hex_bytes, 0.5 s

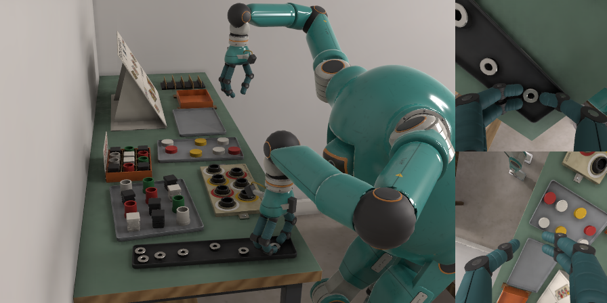R 37 478 1579, -1 100 -1, -78 -2 -62, 35, tips 0 -27 146, 12 25 146, -12 25 146. L 113 644 954, -2 100 -3, 65 4 76, 23, tips 0 21 129, 12 -19 130, -12 -19 130. Base. Camera 651, 1 40 92, 100 -2 0

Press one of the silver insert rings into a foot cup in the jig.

800800800800800800B9180080080080080080080080080080B81181A800800800FF480079D7E58008597EC8008557EE800800800
